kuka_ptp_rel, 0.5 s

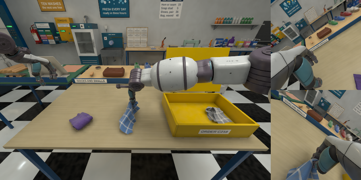R joints 132 26 -110 98 60 -63 79, 822 17 77, -1 -1 -100, 100 7 -1, 0, tips 22 41 152, 33 56 153, 10 57 153. L joints 146 71 -106 91 -95 62 -158, 800 520 254, 0 0 -100, -100 0 0, 60, tips 21 -18 153, 34 -98 154, 9 -99 154. Torso joints 367. Base. Head 0 32. Camera 246 0 520, 85 0 -52, 0 -100 0

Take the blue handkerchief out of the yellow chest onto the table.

R: PTP_REL {A1 -3.80, A2 -3.42, A3 -0.54, A4 -10.97, A5 0.38, A6 5.78, A7 -5.97}
R: SET_thumb({thumb_x -0.4, thumb_y -3.1, thumb_z 1.2})
R: SET_index({index_x 0.9, index_y 4.8, index_z 1.6})
R: SET_middle({middle_x 1.2, middle_y 4.8, middle_z 1.5})
L: PTP_REL {A1 0.08, A2 0.06, A3 0.03, A4 0.10, A5 -0.02, A6 0.07, A7 0.03}
L: GRIP(60.5)
